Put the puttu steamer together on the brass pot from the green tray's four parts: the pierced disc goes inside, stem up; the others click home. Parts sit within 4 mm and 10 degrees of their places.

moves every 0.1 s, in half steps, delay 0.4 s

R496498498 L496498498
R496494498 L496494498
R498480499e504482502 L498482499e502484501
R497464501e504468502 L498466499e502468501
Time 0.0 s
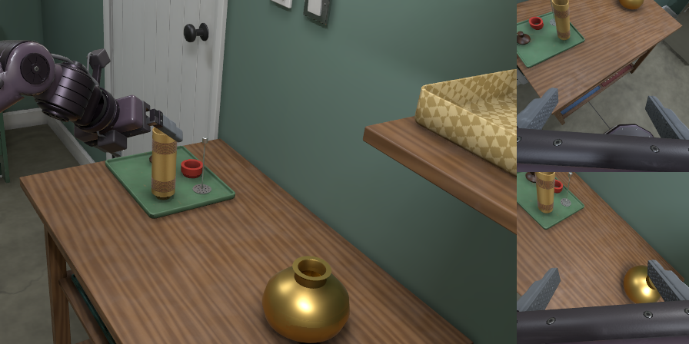C529 R466622489545564562588458479110e387603394 L352616568570568478482487402110e236599594

R496452500e506462502 L496454498e504460502
R496450498e506458502 L496452500e504458502
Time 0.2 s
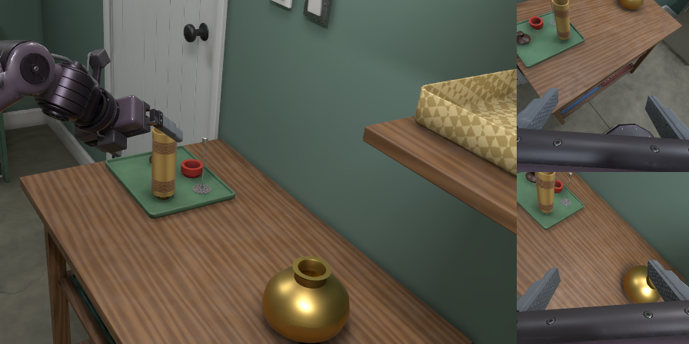C529 R466622488545564562588458479110e386603394 L352616568570568478482487402110e236599594

R498454499e502456501 L497456501e502456501
R496460498e502458501 L498460499e500460500
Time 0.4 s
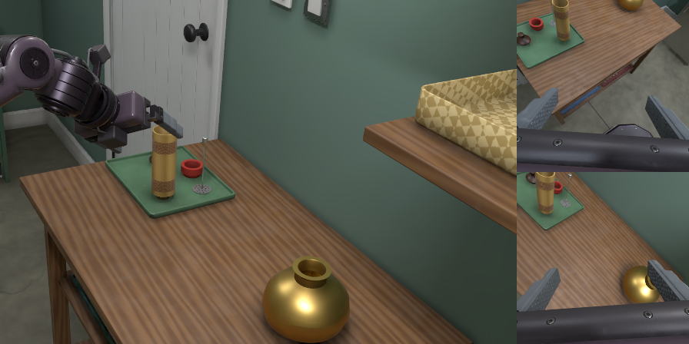C529 R466617489545564562588458479110e387600394 L352612568570568478482487402110e236596594

R496462498e502462501 L496462498e500464500
R496462498e502462501 L496462498e500464500
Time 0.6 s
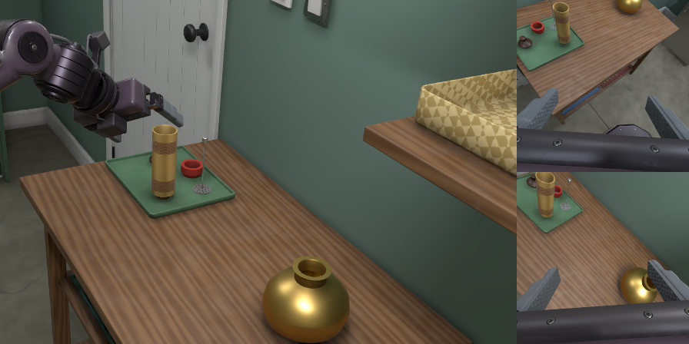C529 R466613489545564562588458479110e387598394 L352608568570568478482487402110e236593594

R496464500e502464501 L496464500e500466500
R497468501e502466501 L496468500e500468500
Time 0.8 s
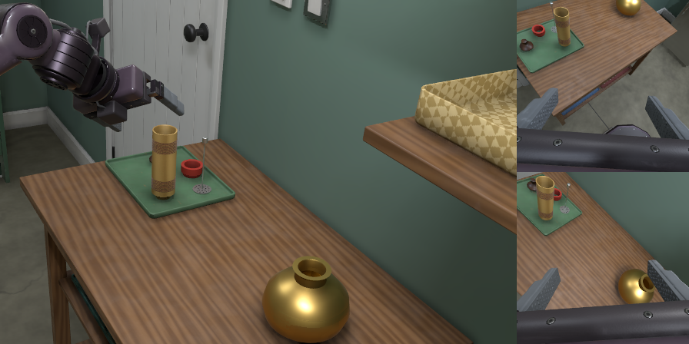C529 R466609489545564562588458479110e387593394 L352603568570568478482487402110e236588594

R498478499e498470499 L498478499e497472501
L498492499e499488502
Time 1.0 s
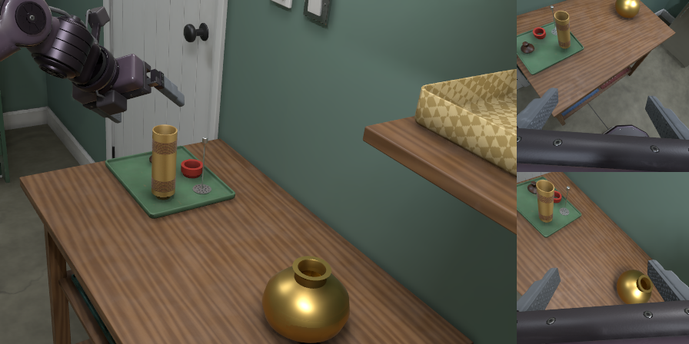C529 R466603488545564562588458479110e387586394 L352598568570568478482487402110e236582594

hold
hold
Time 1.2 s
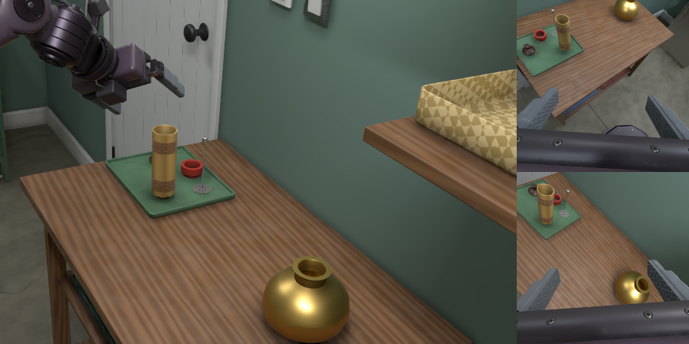C529 R466601489545564562588458479110e387584394 L352595569570568478482487402110e236580594

hold
hold
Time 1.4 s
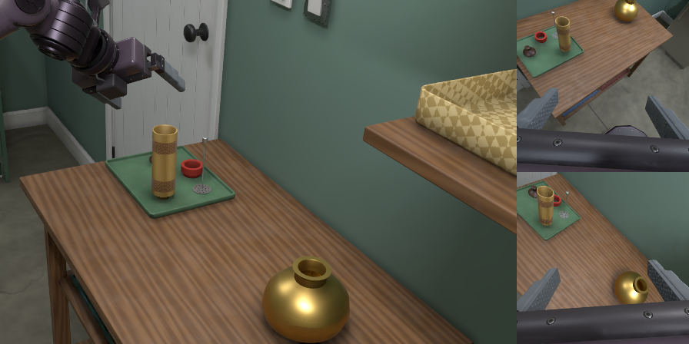C529 R466599488545564562588458479110e386580394 L352593569570568478482487402110e236577594

B502501499
B510504495
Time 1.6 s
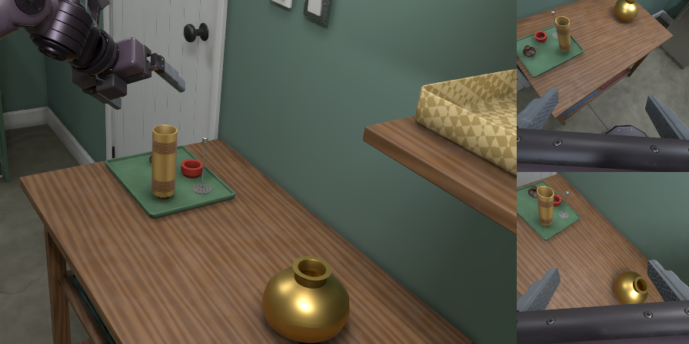C529 R466599489545564562588458479110e386580394 L352594569570568478482487402110e236577594

B521508490
B532511484
B541514480
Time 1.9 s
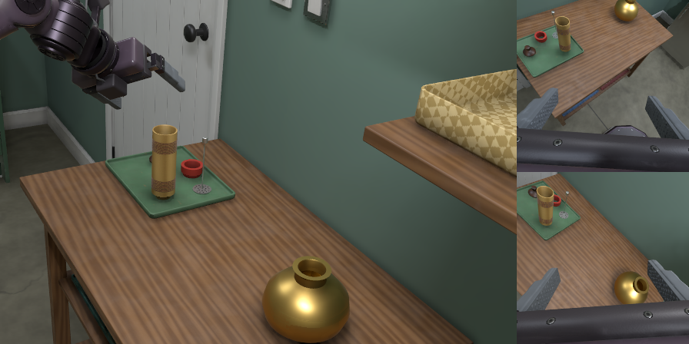C529 R466599489545564562588458479110e386580394 L352594569570568478482487402110e236577594

B547517478
B549517477
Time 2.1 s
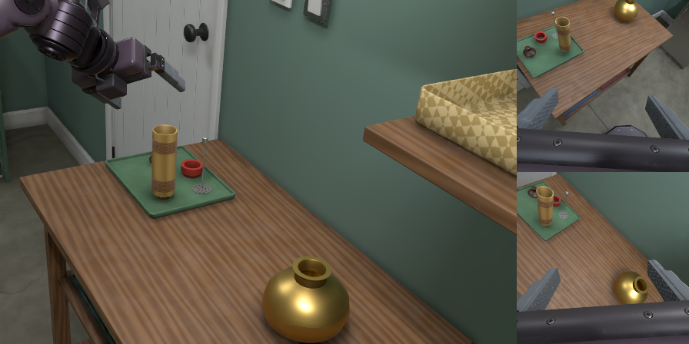C529 R466599488546564562588458479110e386580395 L353593569570568478482487402110e237577596

B547516477
B543515478
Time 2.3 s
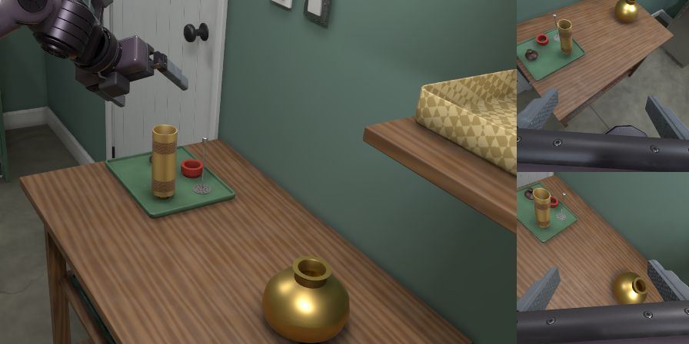C529 R468599493548564561587458476110e386580404 L358593577569568476479487403110e245577610

B536513482
B528510487
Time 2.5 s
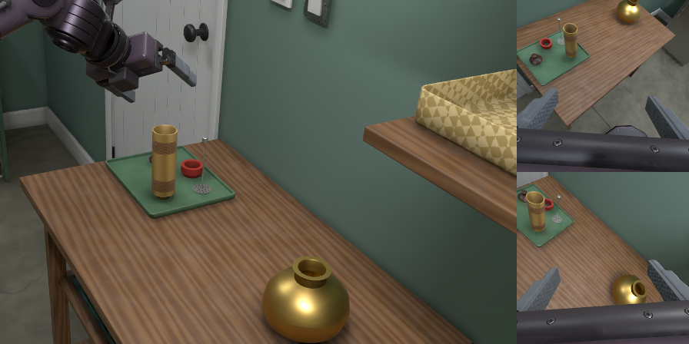C529 R472599499549564559587458473110e386580412 L364594587568568473475487404110e252577624

R495496496 B517506492
hold
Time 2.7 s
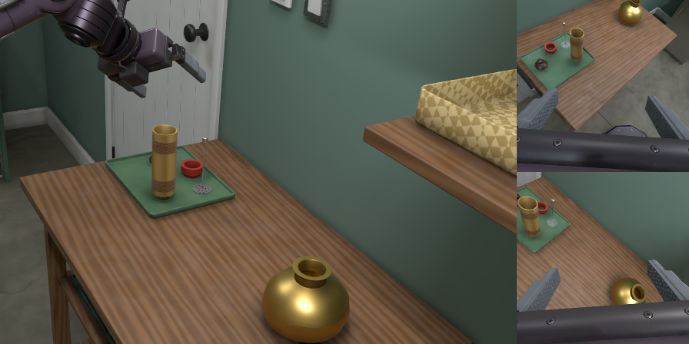C529 R475599504552564557586458470110e386580419 L371594596567568471472486405110e260577635

hold
R498514522499504504460 B500500500
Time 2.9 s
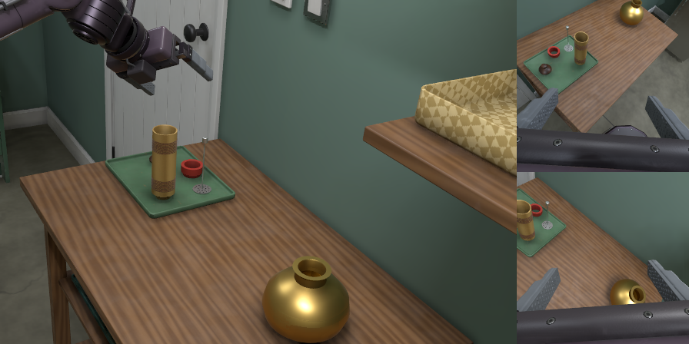C529 R478599507553564556585458468110e386580424 L376594601566568469469487406110e265577643

R503534559498508508460
R510548589497510512460
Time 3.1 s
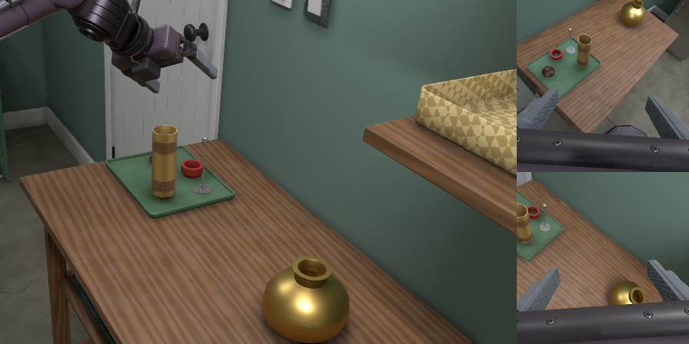C529 R479599508554564555584458467110e386580425 L377594604566568468469487406110e266577645

R510552598497512514500
R505552594496516515500
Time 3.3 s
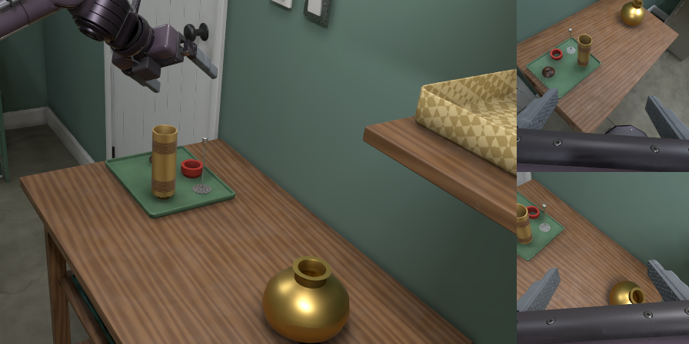C529 R478599508554564555584458467110e386580425 L377594603566568468469487406110e266577645

R500550587496516517460
R500550587496518517460
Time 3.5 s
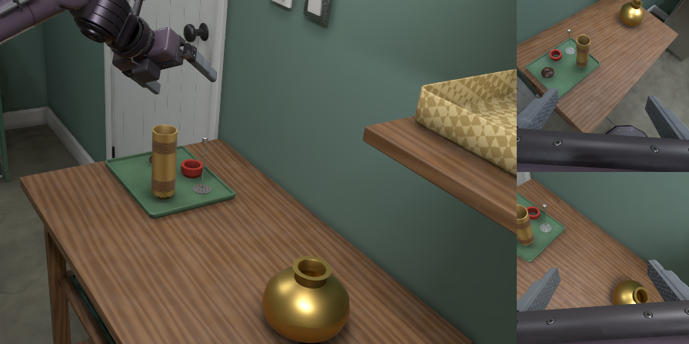C529 R479604515553567552585461464110e396579429 L377593602566568469468487406110e266577645

R504552590496518517465
R505554594495518519500
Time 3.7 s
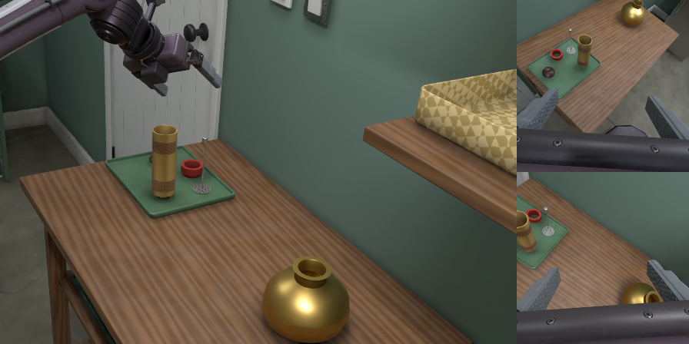C529 R481610527551571549585466460094e407579435 L378594604566568468469487406110e266577645

R503554594495520521500 L498500501
R501552593495520521500e560524619
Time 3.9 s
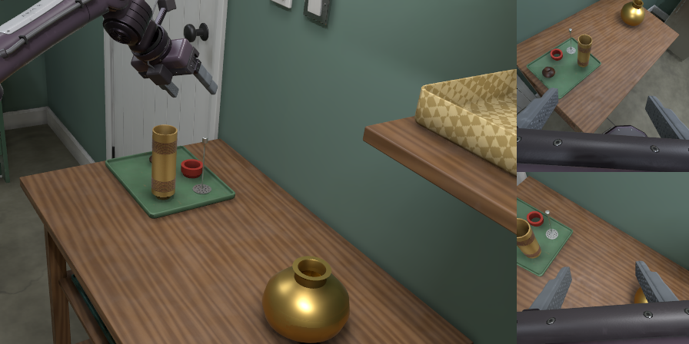C529 R481616537549575544585471455066e418581444 L378594603566568468469487406110e266577645

R501550591495518519500e544502617
R501548591496518517500e533490612
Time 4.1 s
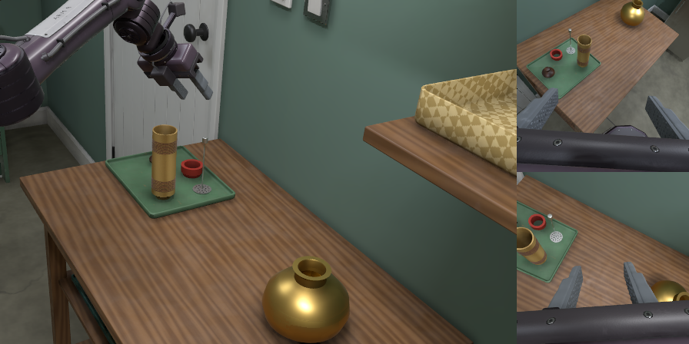C529 R482622547546579540583476450038e428586456 L378593603566568469469487406110e266577645

R499552591495518519500e524482616
R501552591497518518500e513474617
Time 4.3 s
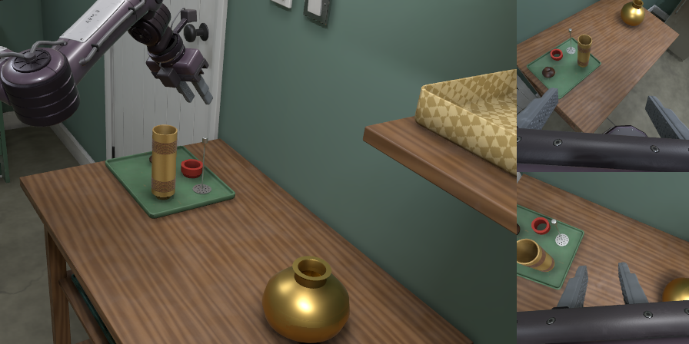C529 R483629558542584535581483444038e435589469 L378594603566568468469487406110e266577645

R503552592498518516500e503474618
R504554588496516515500e489488621
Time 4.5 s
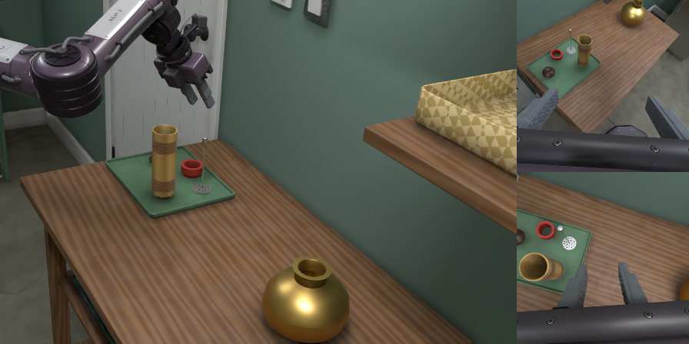C529 R484633565539587531579487440038e437589475 L378594603566568468469487406110e266577645

R502560579497512514500e481504621 Le502500500
R500566556499510510500
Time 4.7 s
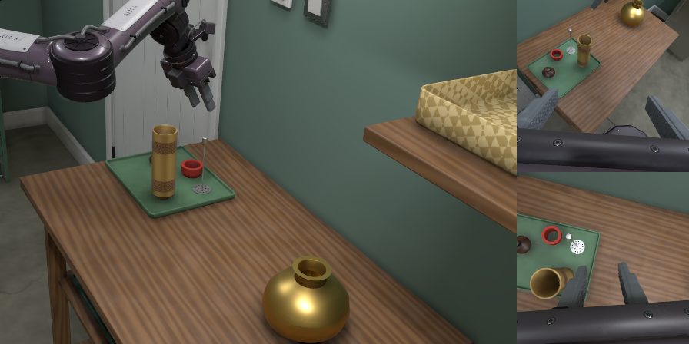C529 R484639575534590527575491435038e440587488 L377593603566568468469487406110e266577645

R502556533500508506500
R499530512501504504500
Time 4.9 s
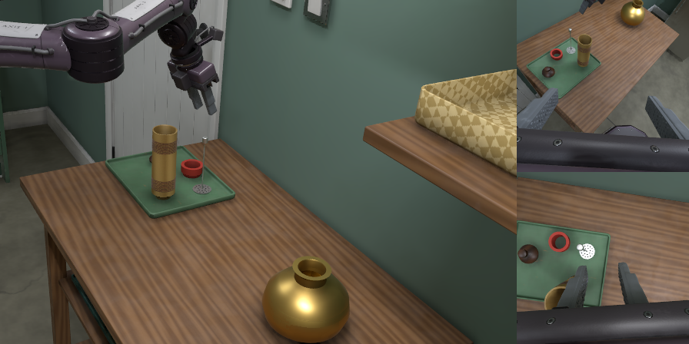C529 R485647588528593522570496428038e440583507 L378593603566568468469487406110e266576645

R496510499
hold
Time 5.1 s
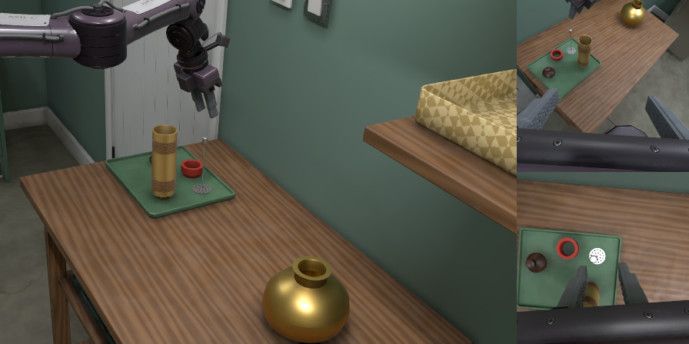C529 R486655597524595519567498425038e438585517 L377594603566568468469487406110e266577645

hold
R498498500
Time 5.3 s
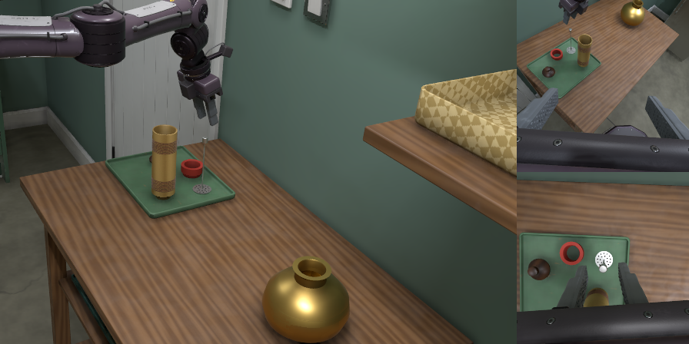C529 R486659599523595519565499424038e437586520 L377594604566568468469487406110e266577645

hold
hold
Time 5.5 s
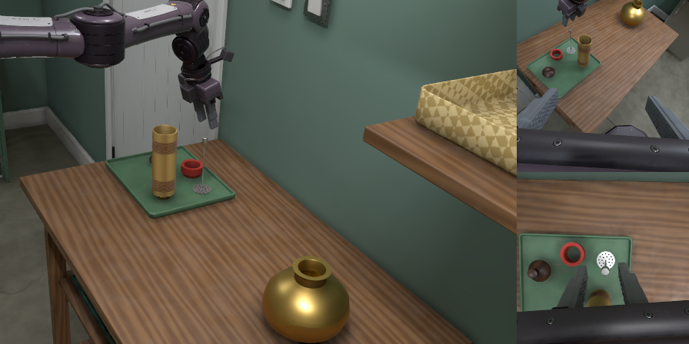C529 R486661600522596519564500423038e437587521 L377594603566568468468487406110e266577645

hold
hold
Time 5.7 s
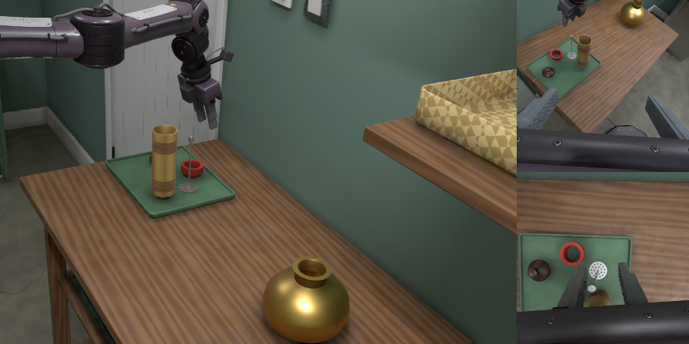C529 R486660599522596519564500423038e437587521 L377593603566568468469487406110e266577645

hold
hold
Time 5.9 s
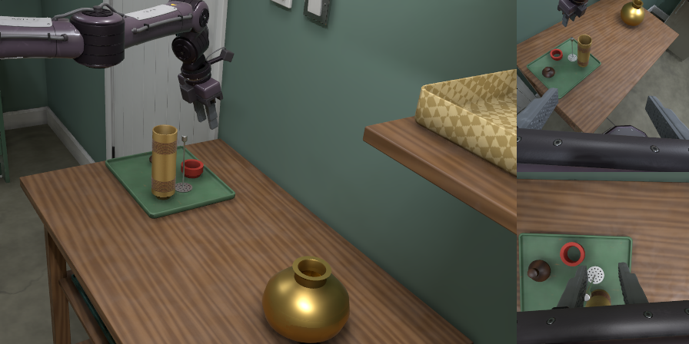C529 R486661600522596519564500423038e437587521 L377594603566568468469487406110e266577645

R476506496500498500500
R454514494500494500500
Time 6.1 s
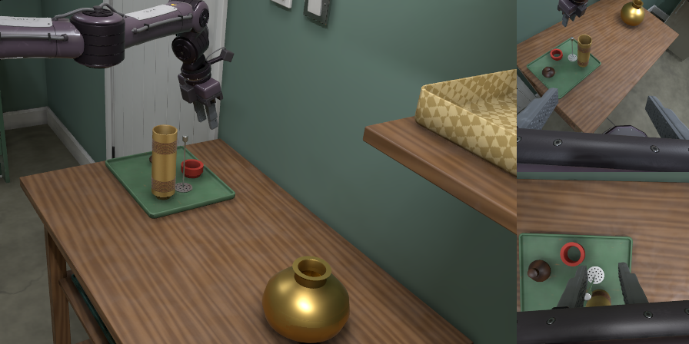C529 R486661600522596519564500424038e437587521 L377594603566568468469487406110e266577645

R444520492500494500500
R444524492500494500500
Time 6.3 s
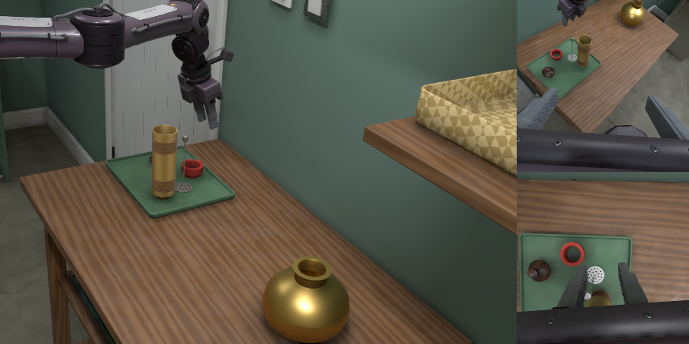C529 R486660600522596519564500424038e437587521 L377594603566568468469487406110e266577645

R460526494
R480528497500498500500
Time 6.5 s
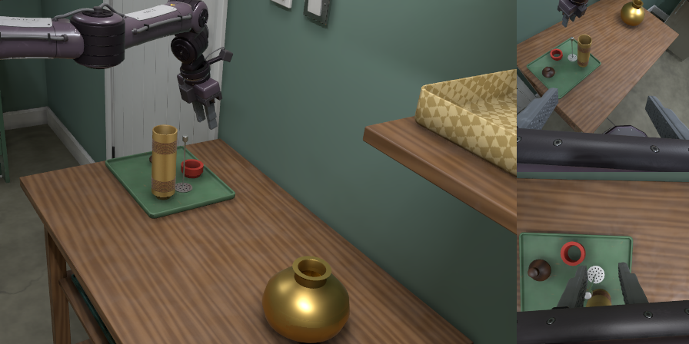C529 R484661600522596519565500424038e437588520 L377594603566568468469487406110e266577645

R492528500
R496524499500498500462
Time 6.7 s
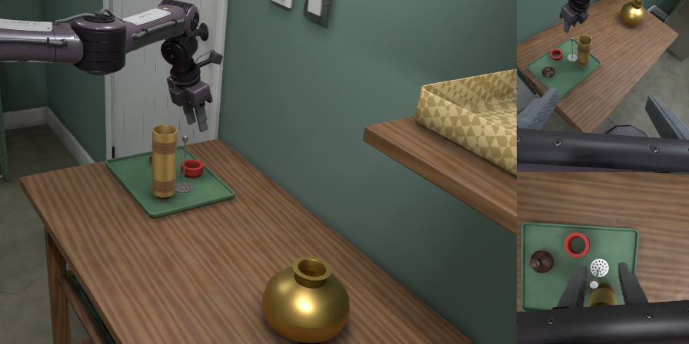C529 R477664599522596520567500426038e438590515 L377594603566568468468487406110e266577645

R499514498
R499504498500500500500
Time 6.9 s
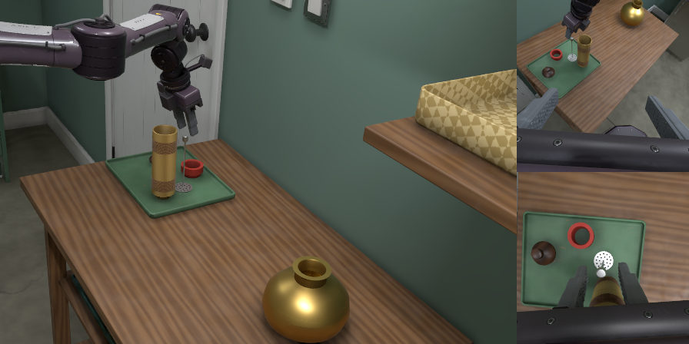C529 R474666598522596520568500427038e438591514 L377593603566568468468487406110e266577645

hold
hold
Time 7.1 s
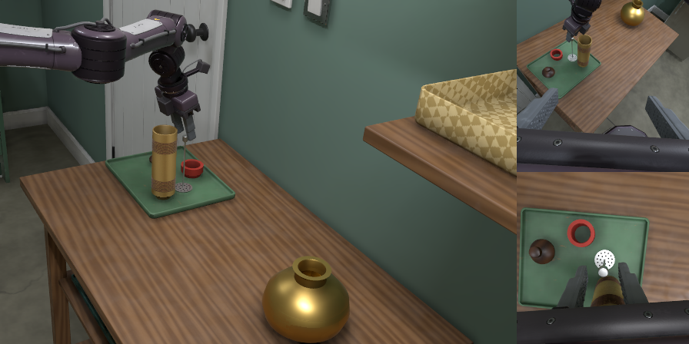C529 R473671599521596520568500427038e438593514 L377594603566568468469487406110e266577645

hold
hold
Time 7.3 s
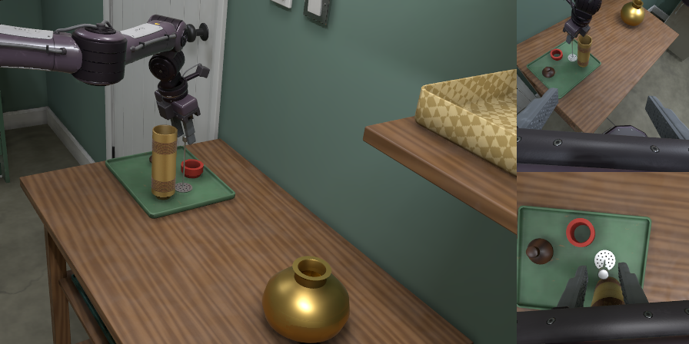C529 R473672599521596520569500427037e438593514 L377594603566568468469487406110e266577645

hold
hold
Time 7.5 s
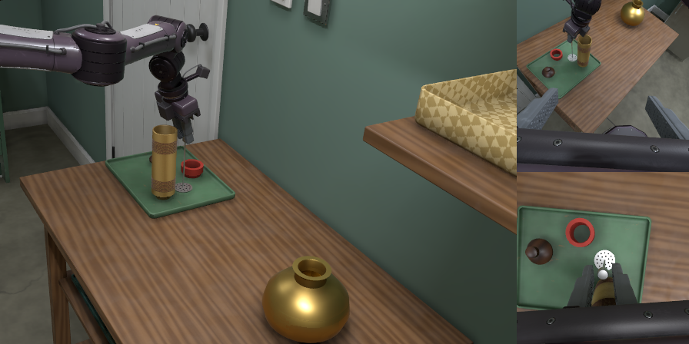C529 R473672599521596520569500427013e438593514 L377594603566568468468487406110e266577645

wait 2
R497498497
hold
R497496497
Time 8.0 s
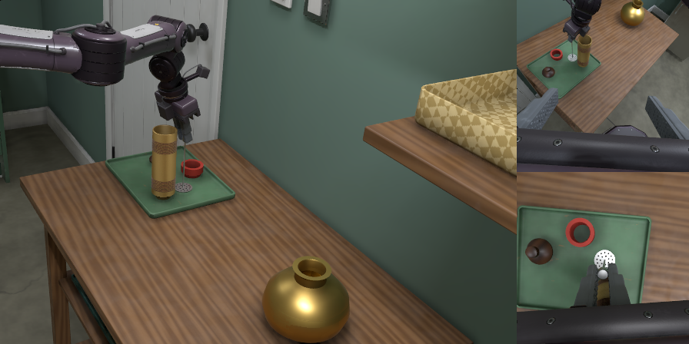C529 R473672599521596520569500427012e438593514 L377594603566568468469487406110e266577645

hold
hold
R499466498
